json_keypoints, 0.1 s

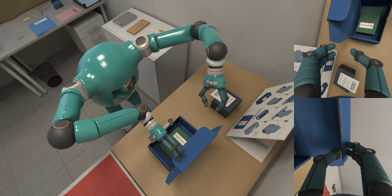R 638 -80 1010, 94 -1 -33, 33 -2 94, 0, tips 0 -4 143, 12 13 148, -12 14 148. L 608 180 1043, 38 -37 -85, -92 -19 -33, 37, tips 0 27 146, 12 -27 147, -12 -27 147. Base. Camera 727 -208 1678, -48 28 -83, 67 73 -14
{"right": {"points": [524.6, -78.7, 1049.7, 634.4, -79.8, 1000.3, 641.1, -80.2, 1019.2], "thumb": [0.0, -3.7, 143.2], "index": [11.5, 13.3, 147.7], "middle": [-11.5, 13.6, 148.0]}, "left": {"points": [562.4, 224.2, 1145.0, 581.5, 174.5, 1033.8, 634.0, 185.5, 1052.4], "thumb": [0.0, 27.1, 145.5], "index": [11.5, -26.9, 147.0], "middle": [-11.5, -26.6, 146.8]}, "base": [0.0, 0.0, 0.000]}

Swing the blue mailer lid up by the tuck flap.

{"right": {"points": [521.6, -79.1, 1070.0, 625.9, -80.4, 1009.7, 634.4, -80.7, 1027.8], "thumb": [0.0, -3.7, 142.2], "index": [11.5, 14.3, 147.7], "middle": [-11.5, 14.7, 148.0]}, "left": {"points": [562.9, 224.2, 1144.7, 581.9, 174.5, 1033.4, 634.6, 185.6, 1052.0], "thumb": [0.0, 27.4, 145.6], "index": [11.5, -26.9, 147.1], "middle": [-11.5, -26.6, 147.1]}}
